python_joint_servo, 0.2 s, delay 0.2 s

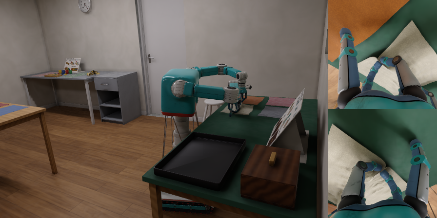R joints 84 24 -72 97 -99 91 110, 407 -5 10, 1 0 -100, -93 36 -1, 0, tips 0 -10 117, 77 0 121, 0 2 112, -77 0 121. L joints 83 54 -73 101 -90 86 51, 480 196 36, 0 0 -100, 97 -23 0, 0, tips 0 2 120, 83 0 119, 0 -10 120, -78 0 121. Torso joints 320. Base. Camera 293 -1873 635, -21 93 -29, 98 20 -8
right.servo_j([1.463, 0.414, -1.253, 1.690, -1.733, 1.585, 1.919])
right.gripper.move(0.000)
right.move_thumb(0.000, -0.010, 0.117)
right.move_index(0.077, 0.000, 0.121)
right.move_middle(0.000, 0.002, 0.112)
right.move_ring(-0.077, 0.000, 0.121)
left.servo_j([1.445, 0.938, -1.281, 1.755, -1.570, 1.493, 0.882])
left.gripper.move(0.000)
left.move_thumb(0.000, 0.002, 0.120)
left.move_index(0.083, 0.000, 0.119)
left.move_middle(0.000, -0.010, 0.120)
left.move_ring(-0.078, 0.000, 0.121)
torso.move(0.320)
base.move(0.000, 0.000, 0.000)

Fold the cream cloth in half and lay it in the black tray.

right.servo_j([1.462, 0.409, -1.258, 1.682, -1.731, 1.586, 1.913])
right.move_thumb(0.000, 0.015, 0.102)
right.move_index(0.075, 0.000, 0.122)
right.move_middle(0.000, -0.023, 0.093)
right.move_ring(-0.076, 0.000, 0.121)
left.servo_j([1.444, 0.937, -1.282, 1.753, -1.570, 1.494, 0.881])
left.move_thumb(0.000, -0.022, 0.098)
left.move_index(0.085, 0.000, 0.117)
left.move_middle(0.000, 0.023, 0.089)
base.move(0.000, 0.000, -0.001)
